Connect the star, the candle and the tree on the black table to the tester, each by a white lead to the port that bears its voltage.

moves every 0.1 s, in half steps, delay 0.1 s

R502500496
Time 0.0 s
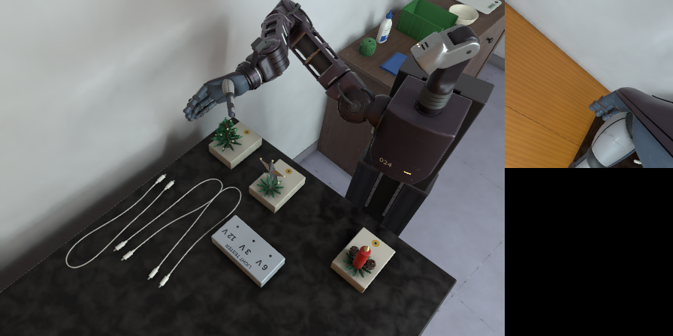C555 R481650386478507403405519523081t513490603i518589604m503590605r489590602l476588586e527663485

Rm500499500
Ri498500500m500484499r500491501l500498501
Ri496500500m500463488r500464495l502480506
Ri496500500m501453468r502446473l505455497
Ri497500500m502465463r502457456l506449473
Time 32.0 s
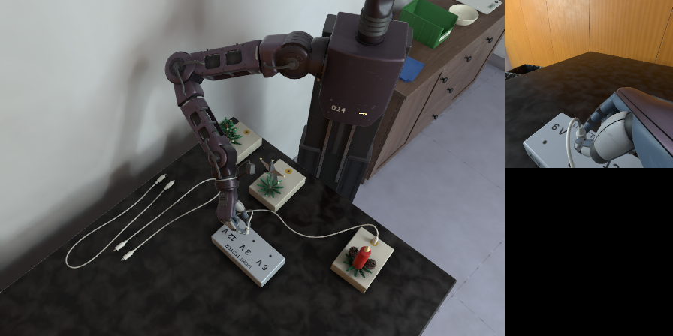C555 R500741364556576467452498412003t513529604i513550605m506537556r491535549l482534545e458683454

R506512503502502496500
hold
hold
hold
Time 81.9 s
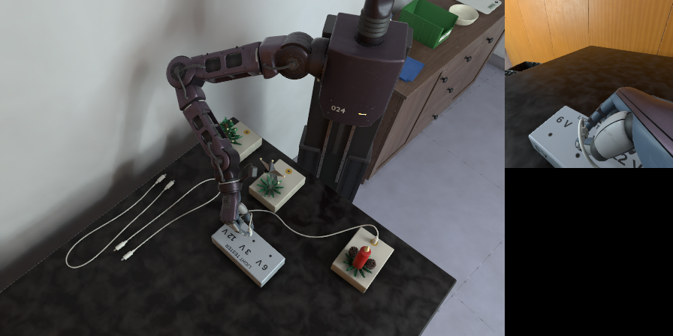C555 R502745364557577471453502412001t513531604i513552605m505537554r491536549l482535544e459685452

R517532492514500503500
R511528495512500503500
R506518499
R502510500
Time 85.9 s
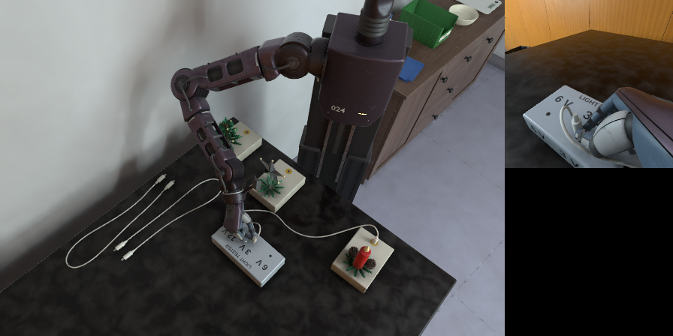C555 R503756365556580476452507412000t517542600i514547604m505538553r492536547l482535543e461692449

Rt499512494i504481490
Rt498507498i503486494m500500501r500499501
Rt495479505i499510502m500499506r500498505l500498504
R508502499
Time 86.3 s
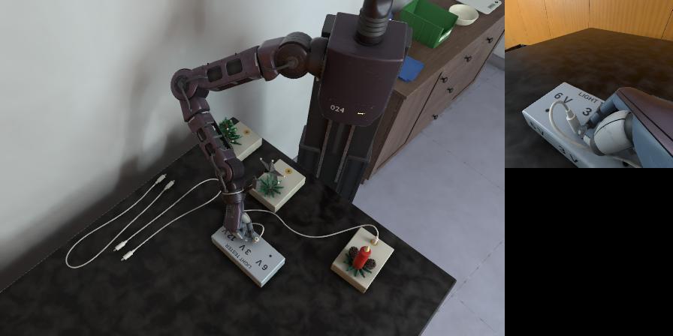C555 R503757366556580477452508413000t518541601i516547604m505538553r492536548l482535543e461692449

R504500498i497511501m500500505
R498500500i497511501m500500505r500500502
R494496499i497510501r500500502l501500501
R492492501i498509501l501500501
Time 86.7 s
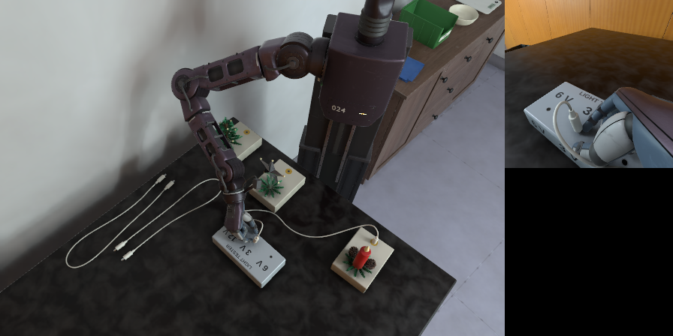C555 R503756366556579477453508412011t513522605i513554605m505537561r492534552l481533547e461691449

R494486501r500500502l501500501
R500482502i500499500l500500501
R504478500i501496500l500500501
R504478500r500499501l500500502
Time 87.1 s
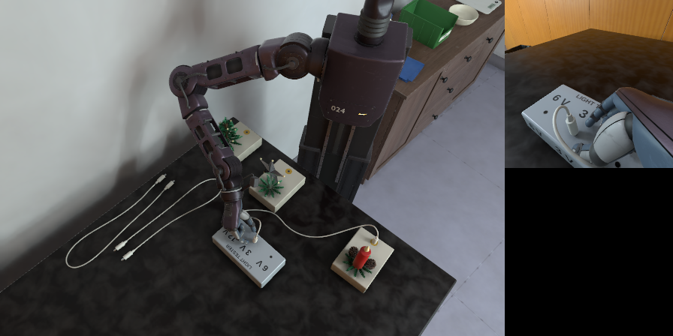C555 R502753366556580477453508412014t513522605i512560605m505537562r492534555l482533548e459688450

R504482498
hold
Ri500499500
hold
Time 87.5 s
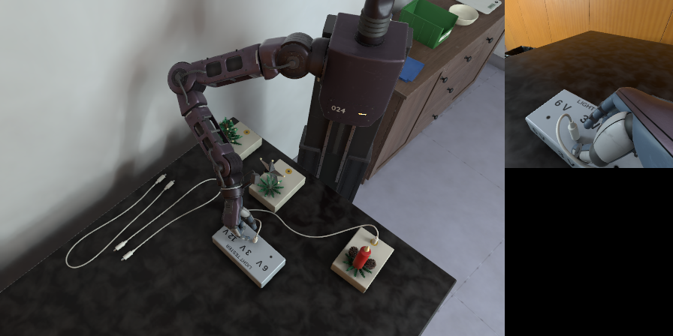C555 R502751366556580477453508412013t513522605i513558605m505537562r492533555l482533550e459687450

R502500500
R502498498t500503500i500499500
R503492490t500502500i500498500
R504486482
R510490483
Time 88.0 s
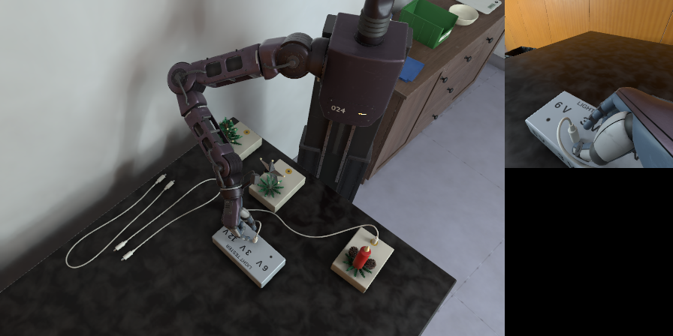C555 R502749364556580477453508412010t513524605i513556605m505537562r492533555l482533550e459687449

R517494488
R519500492
R517500494
hold
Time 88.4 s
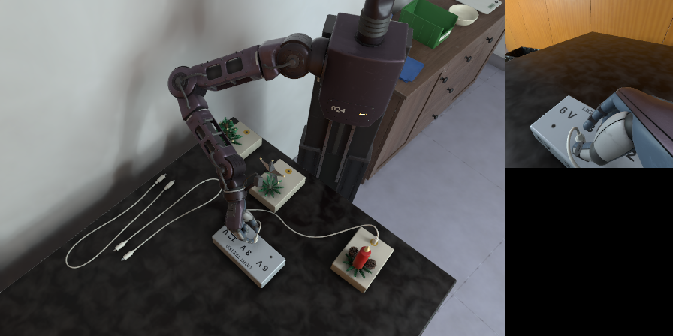C555 R505749362556580477453508412010t513524605i513555605m505537562r492533555l482533550e460689447

hold
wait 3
Rt500507500i500495500
hold
Rt500507500i500494500
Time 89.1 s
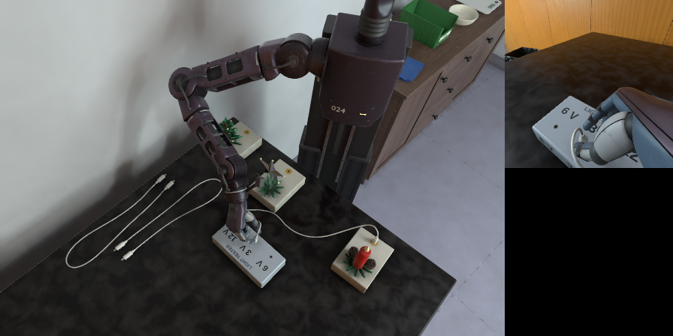C555 R505749362556579477453508412006t513527605i513553606m505537562r492533555l482533550e460689447

Rt500507499i501494500
Rt500506499i501494500
Rt500503500i501495500
Rt501505498i501494498
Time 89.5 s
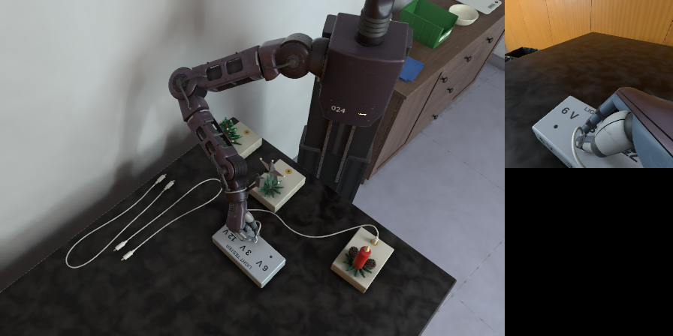C555 R505749362556580477453508412000t513532605i513548606m505537562r492533555l482533550e460689447

Rt501510496i502490495m500500498r500500498l500500498
Rt501512495i501489495m500500497l501500498
Rt501514496i502488496r500500497
Rt501513496m500500497l501500498
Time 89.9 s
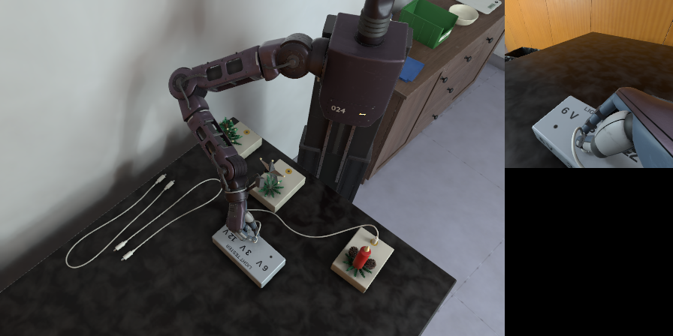C555 R505749362556580477453508412000t512533604i513547605m505537560r492533554l482533548e460689447

R500502500r500500498
R498504502i501487495m500500497r500500498l500500498
R498506502
R498508502m500500497r500500498l500500498
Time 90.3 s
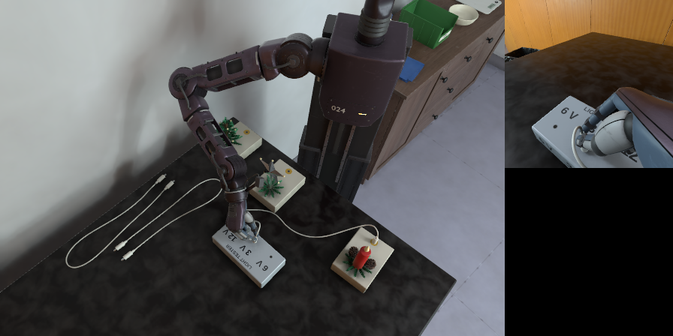C555 R505749362556579477453508412000t513533605i513547606m505537556r492533551l482533546e460689448

R498510502
Rm500500498r500500498l500501498
hold
hold
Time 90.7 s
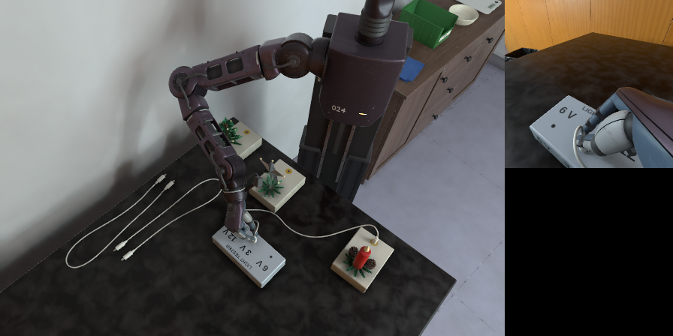C555 R504749362556579477453508412000t513533605i513547606m506537554r492533549l482533544e460689448

R502510502t501514495i503486495m500501499r500501499l500501499
R502512502t501515494i503485494
R502514502m500501499e500500498
Rr500501499e500500498
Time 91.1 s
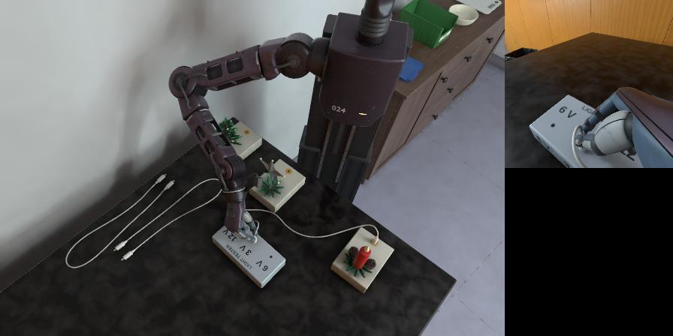C555 R504750363556579476453507412000t515533605i516547606m506538553r492534548l482535543e460689448

R502514502
R502514502t499516494
R502516502
R502516502i500485494r499501500
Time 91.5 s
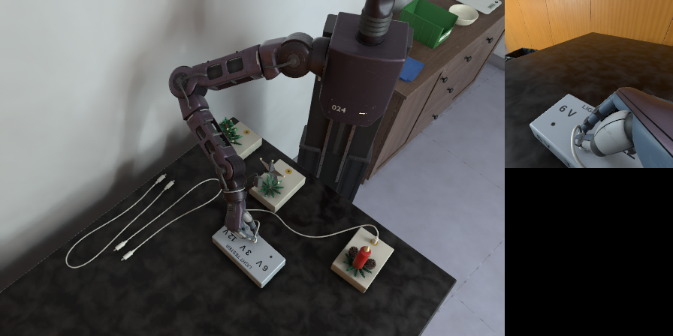C555 R504750363556579476453507412000t515533605i516547606m506538553r492535547l482535543e460689448

hold
hold
R500518502
R500520502
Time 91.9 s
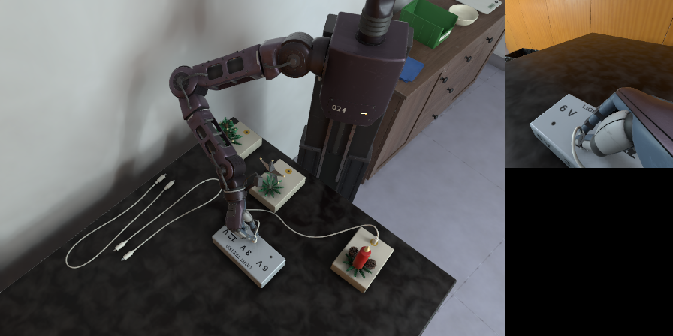C555 R504750363556579476453507412000t514532605i515546606m506538553r491535547l482535543e460689448

R498520502
R500516500
R500518500
hold
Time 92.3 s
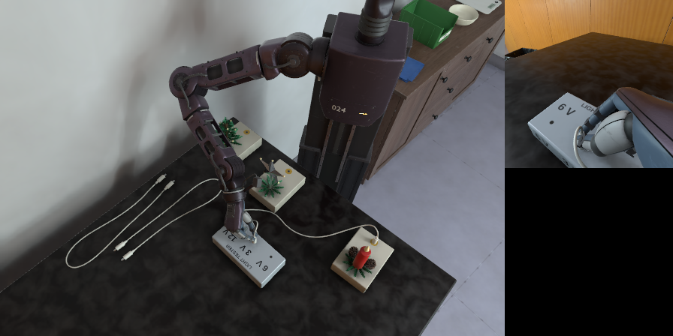C555 R504751363556579476453507412000t514532605i515546606m506538553r491536547l482535543e460689448

R500518502
hold
hold
R502512502t500517493i502484493r500501499
R504508502t500518493
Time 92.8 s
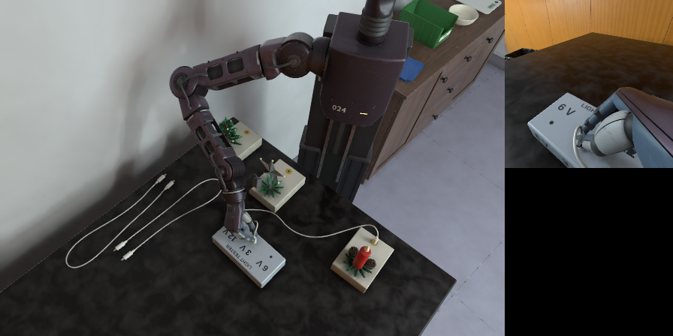C555 R504751363556579476453507412000t514533605i514546606m506538553r491536547l482535543e460689448

R504502500
R504498500
R504496500
R504494500
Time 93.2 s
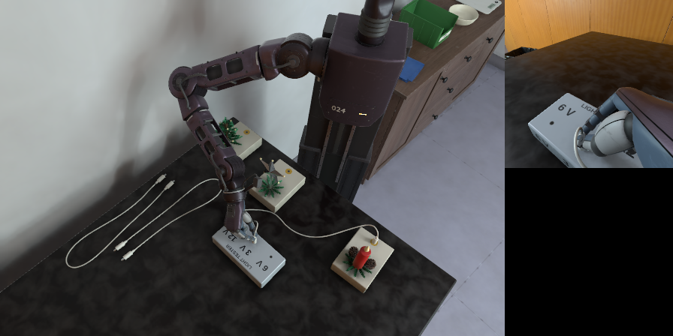C555 R504750363556579477453508412000t513533605i514547606m506538553r491536547l482535543e460689448

hold
hold
R502496502
hold
hold
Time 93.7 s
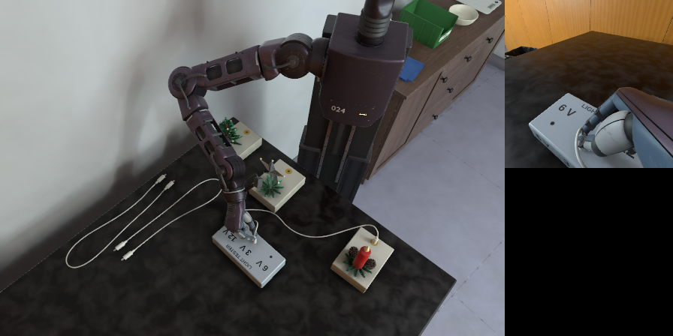C555 R504750363556580477453508412000t512533605i514547606m506538553r491536547l482535543e460689448

Rt502514494i502486494r500500501
Rt502503498i501496498m500499504l500500501
Rt501491500i500508500m500499507r500498504l500499504
Rt501487500i499511500m500499507r500498507l501498506
Rt501486500i499512500
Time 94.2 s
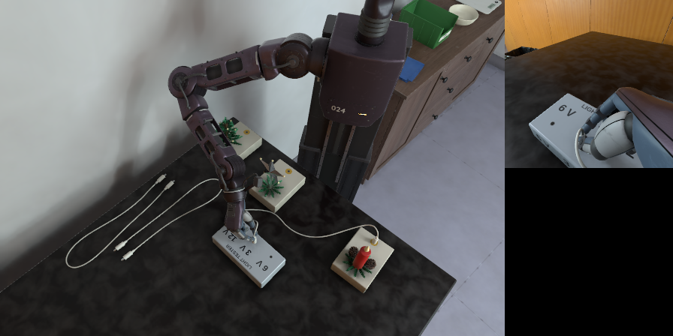C555 R504750363556579477453508412009t513524605i513555606m506537560r492534552l482533548e459688448

Rt500493500i499507500m500499503l500499503
Ri500502500m500500502r500500502
Rl500500501
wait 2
R500492500
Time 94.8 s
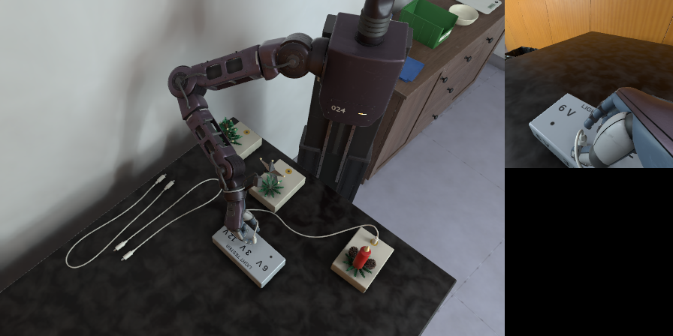C555 R504750363556580477453508412016t513520604i513559606m506537562r492534555l482532550e459688448

R496478504
R489466505
R483456506
R487462505
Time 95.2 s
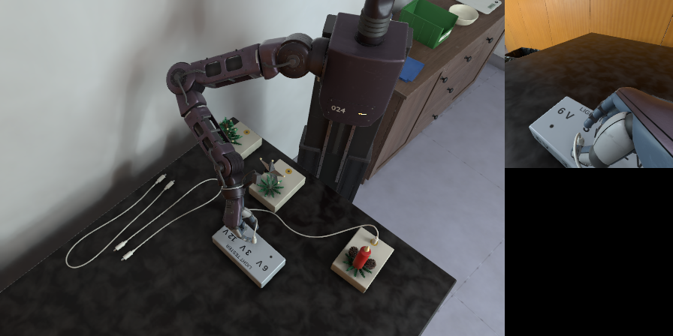C555 R502744364556580477453508412016t513520604i513559606m506537562r492534555l482533550e458683449

hold
R502496500
R502500500
hold
R500498500
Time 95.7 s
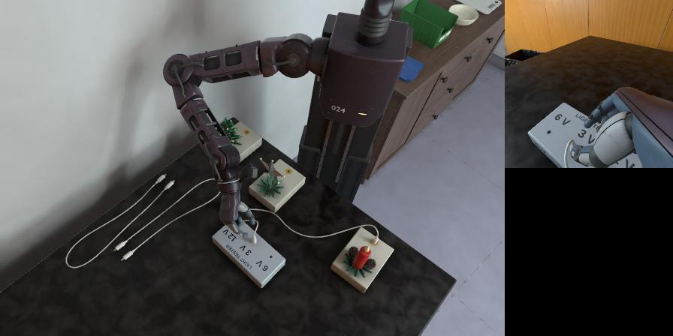C555 R501741365556579477453508412016t513520604i513559606m506537562r492534555l482533550e457681450

R490488495495498508500
R477478488493494515500
R461476484490490525500
R452480481487488529500
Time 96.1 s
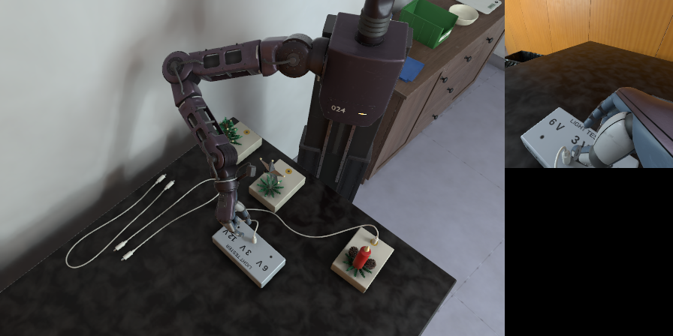C555 R496738363549584475456500410016t513520604i513559606m506537562r492534555l482533550e456678451

R446488481485486531500
R443494483485484533500
R443500485485484533500
R443506487487482533500
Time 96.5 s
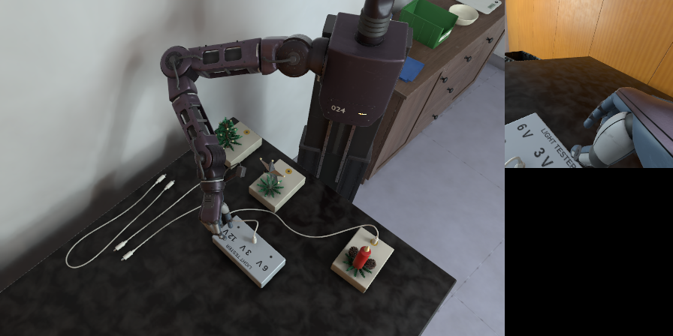C555 R484737359532590471468482407016t513520604i513559606m506537562r492534555l482533550e456676452

R443510489487482531500
R445512489487482531500
R445514491489480531500
R444518493489480531500
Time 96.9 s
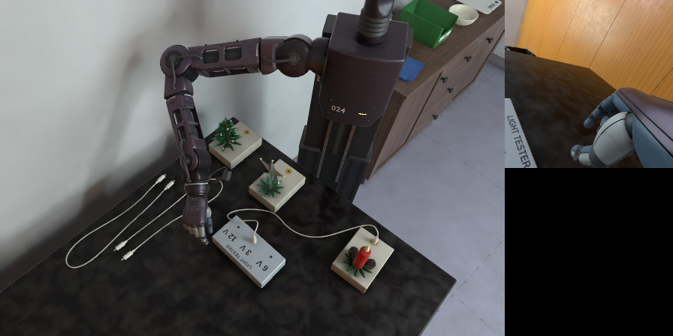C555 R471739357517593467486469406016t513520604i513559606m506537562r492534555l482533550e456675452

R444520495491480531500
R446522497491480531500
R446520495493480533500
R446524497493480533500
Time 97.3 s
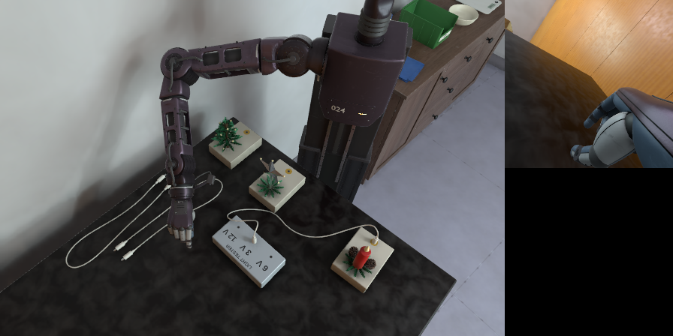C555 R457744356499592462510462408016t513520604i513559606m506537562r492534555l482533550e456677451

R448522497493480531500
R448524501495478532500
R450524501497480534500
R450524501497480534500
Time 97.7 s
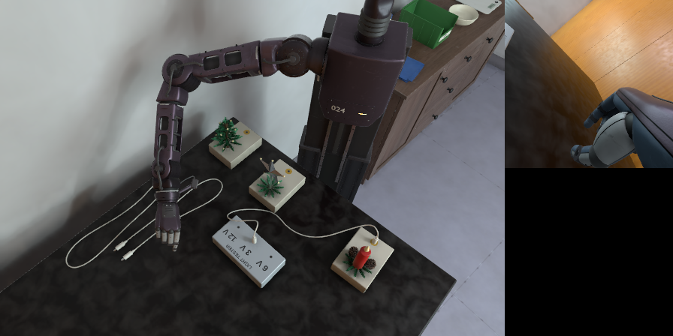C555 R447748356486590458529463412016t513520604i513559606m506537562r492534555l482533550e457681448

R450522501497482534500
R450520501499482534500
R452520501499482534500
R450518501499482536500
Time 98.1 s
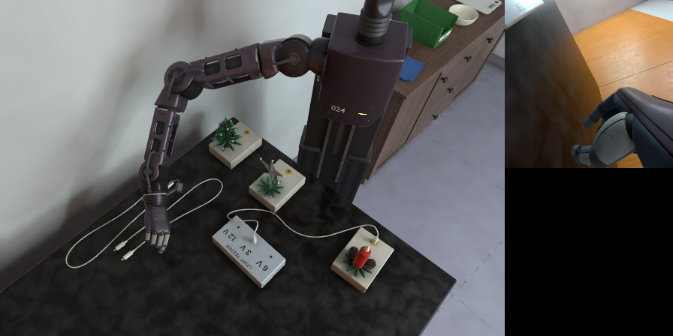C555 R435753356470583453551472419016t513520604i513559606m506537562r492534555l482533550e458685445

R452518501499484536500
R452516501499486536500
R454514502499488536500
R458512502499488534500
